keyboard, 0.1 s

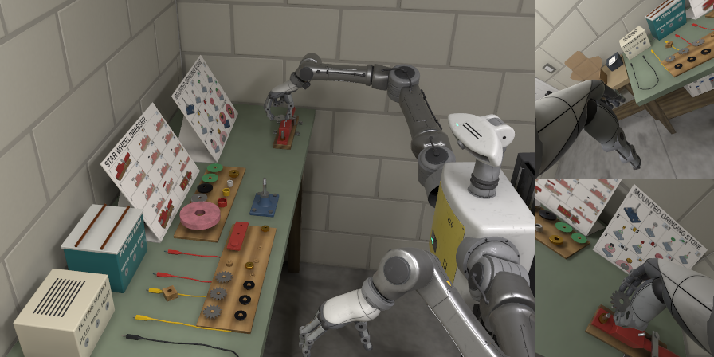R 40 952 1949, -1 100 -2, -99 -1 15, 41, tips 14 21 134, 26 79 135, 7 78 135, -11 47 60. L 135 881 782, 0 100 0, 100 0 2, 104, tips 9 10 133, 25 -112 135, 7 -113 135, -11 -113 131. Base. Camera 1083, 0 53 85, 100 0 0

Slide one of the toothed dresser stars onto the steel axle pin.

R> d1 f7 w1 x15
